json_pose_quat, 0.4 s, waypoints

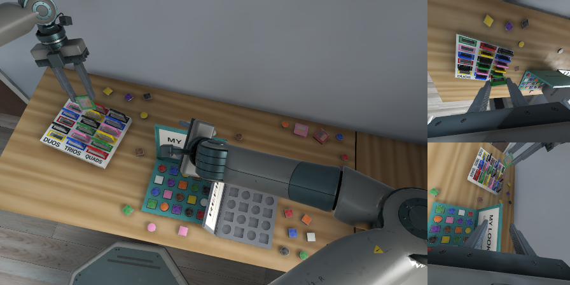R 557 -171 236, 48 39 -79, 87 -12 47, 62. L 652 148 200, -38 -22 -90, 23 -96 14, 45. Camera 251 -254 978, 38 -2 -93, 14 -99 7
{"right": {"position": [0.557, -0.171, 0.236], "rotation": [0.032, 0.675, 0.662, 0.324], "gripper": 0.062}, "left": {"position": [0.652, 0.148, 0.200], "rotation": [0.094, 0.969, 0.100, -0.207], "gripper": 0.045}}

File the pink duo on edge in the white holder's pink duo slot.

{"right": {"position": [0.584, -0.297, 0.244], "rotation": [0.011, 0.794, 0.535, 0.289]}, "left": {"position": [0.686, 0.195, 0.175], "rotation": [0.062, 0.993, 0.005, -0.103], "gripper": 0.039}}
